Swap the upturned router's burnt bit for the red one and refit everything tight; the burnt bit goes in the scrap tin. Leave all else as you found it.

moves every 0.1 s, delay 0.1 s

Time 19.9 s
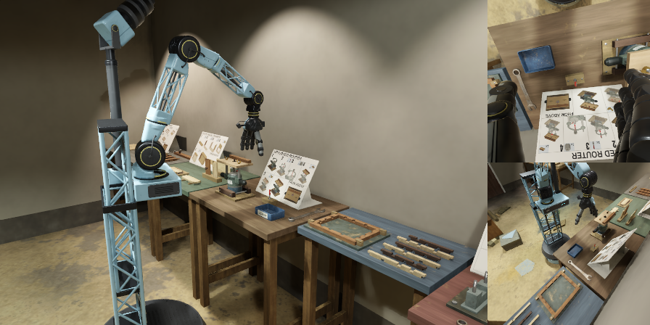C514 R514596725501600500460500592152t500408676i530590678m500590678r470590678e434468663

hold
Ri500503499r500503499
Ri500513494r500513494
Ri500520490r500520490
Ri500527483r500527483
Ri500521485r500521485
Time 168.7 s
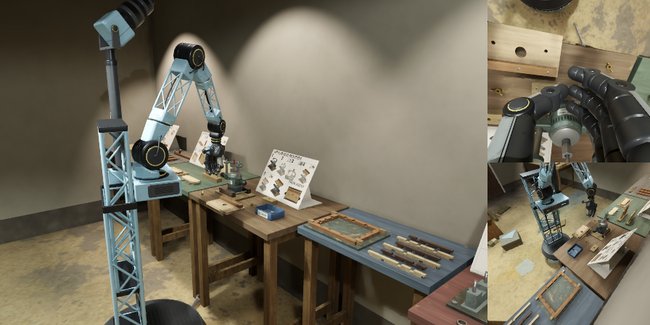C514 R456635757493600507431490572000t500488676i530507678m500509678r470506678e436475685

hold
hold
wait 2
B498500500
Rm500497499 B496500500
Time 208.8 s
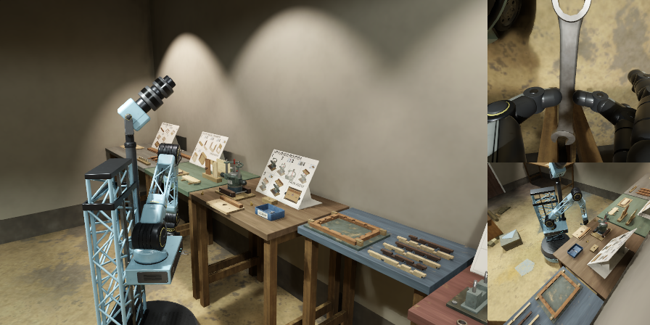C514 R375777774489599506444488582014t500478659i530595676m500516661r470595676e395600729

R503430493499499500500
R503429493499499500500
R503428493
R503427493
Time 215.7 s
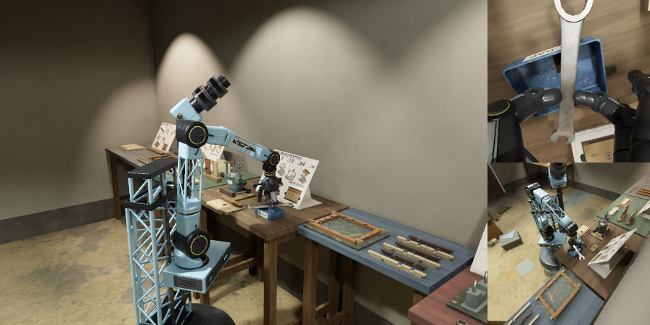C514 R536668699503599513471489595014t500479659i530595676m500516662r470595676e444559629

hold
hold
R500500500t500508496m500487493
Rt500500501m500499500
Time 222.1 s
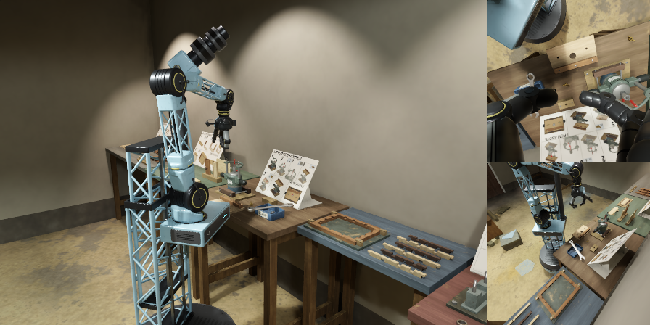C514 R473591720498600506471494595029t500473658i530624657m500525661r470625657e425505612

R500479500e500478500
R500478500e500478500
R500478500e500478500
R500477500e500478500
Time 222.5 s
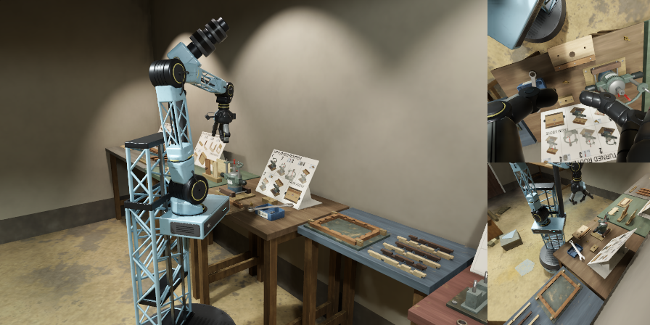C514 R473584720498600506471494595029t500473658i530624657m500525661r470625657e425496612

R500478500e500478500
R500478500e500478500
R500479499e500478500
R500478500e500478500
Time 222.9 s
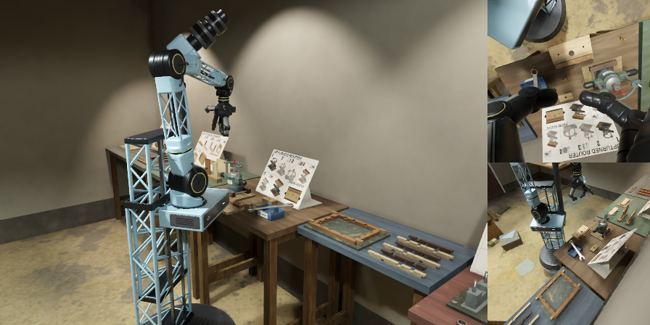C514 R473575720498600506471494595029t500473658i530624657m500525661r470625657e425487612

R500479500e500478500
R500478500e500478500
R500478500e500478500
R500477500e500478500
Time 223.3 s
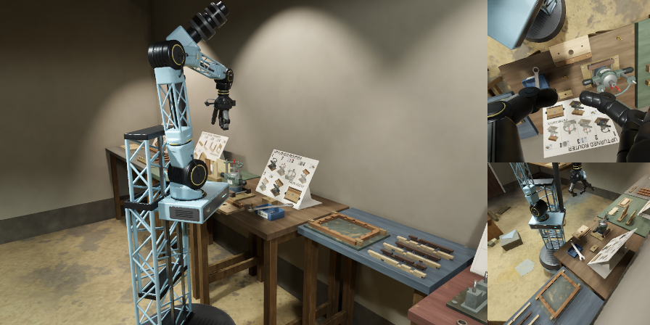C514 R473565720498600506471494595029t500473658i530624657m500525661r470625657e425479612

R500478500e500478500
R500478500e500478500
R500480499e500478500
R500482499e500478500
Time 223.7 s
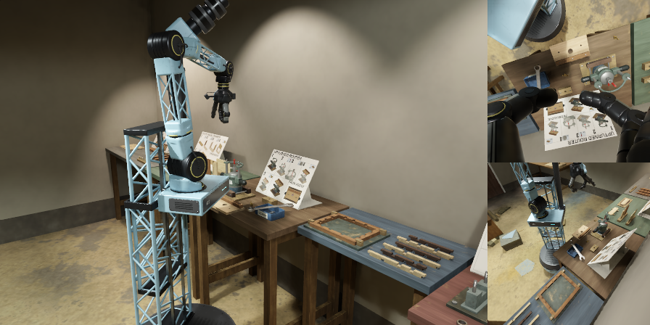C514 R473556720498600506471494595029t500473658i530624657m500525661r470625657e425470612

R500485500e501479501
R500488500e501484501
R500492500e500491500
hold
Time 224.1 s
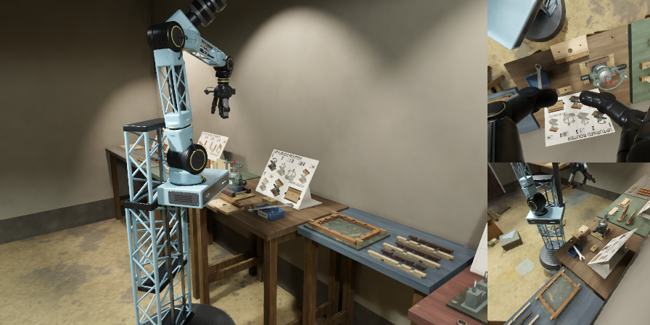C514 R473551720498600506471494595029t500473658i530624657m500525661r470625657e425462613

hold
hold
hold
B500500501
B498500508
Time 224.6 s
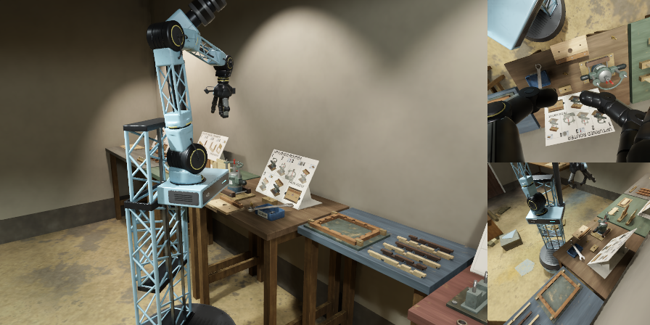C514 R473550720498600506471494595029t500473658i530624657m500525661r470625657e425461613

B495500519
B492500532
R498499501 B489500544
R499499500500499500500 B486499554
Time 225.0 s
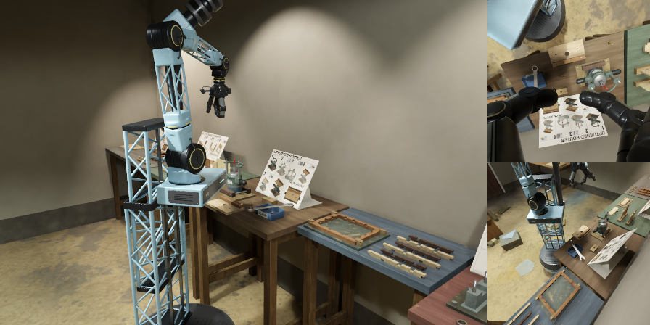C514 R465550723497600506465494594029t500473658i530624657m500525661r470625657e424461613

B483499563
R498500500 B481499570
B480499576
B479498580
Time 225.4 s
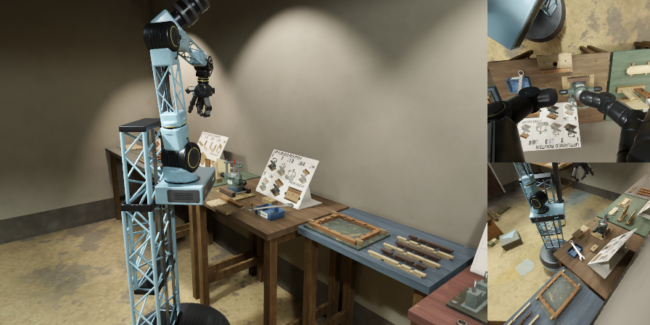C514 R441550730496600505449494585029t500473658i530624657m500525661r470625657e421461615

B478498581
B479498579
B480498575
B481499570
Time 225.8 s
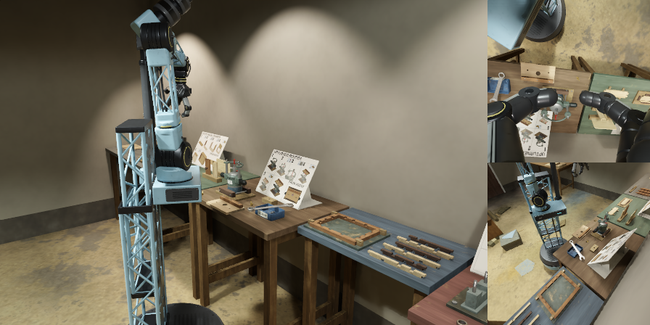C514 R410550733495600504431494572029t500473658i530624657m500525661r470625657e416461616

B483499562
B485499554
B488499544
B491500532
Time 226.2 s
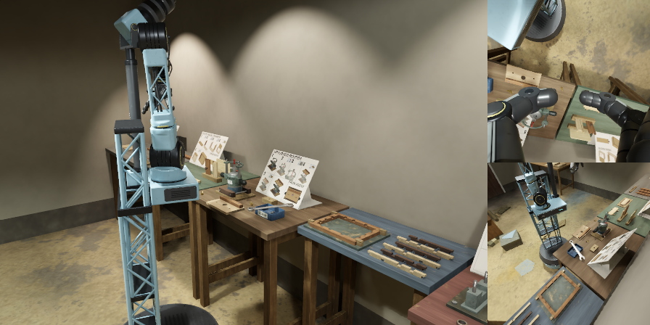C514 R387550731495600503420494559029t500473658i530624657m500525661r470625657e412461616

R501500500 B495500519
hold
R502500500
hold
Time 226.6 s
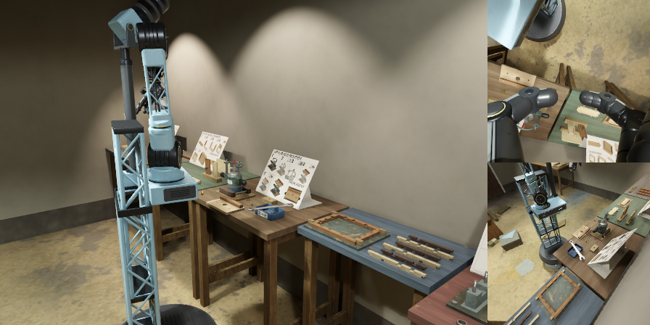C514 R380550729495600503417494555029t500473658i530624657m500525661r470625657e410461616

hold
hold
Rt500496504i500498502m500504503r500498502
Rt500482515i500489509m500520514r500488509
Rt500458521i500477516m500544519r500477516
